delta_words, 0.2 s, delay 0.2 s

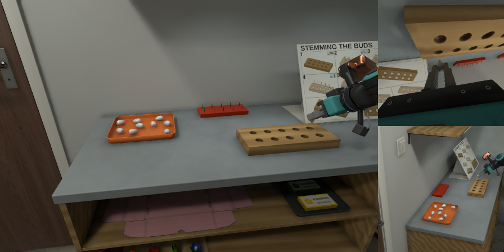R 389 290 655, -27 64 71, -94 0 -35, 15. Camera 1155, -1 43 90, 100 3 0

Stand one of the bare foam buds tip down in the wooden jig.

R down 2 away 1 tipaway 0 close 1
